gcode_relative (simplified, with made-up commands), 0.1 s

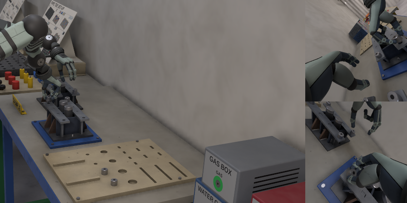R 512 32 976, -12 18 -98, 99 5 -12, 15, tips 13 24 104, 20 51 106, 5 52 105, -8 36 47. L 634 106 1020, 7 -34 -94, -19 92 -35, 50, tips 13 -8 104, 20 -71 105, 5 -71 106, -8 -34 55. Base. Camera -308 -1729 1645, 58 75 -33, 80 -59 7

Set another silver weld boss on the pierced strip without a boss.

T1 G91 G1 X0.2 Y-1.2 Z-0.1 A0.0 B0.0 C0.0 S0.3
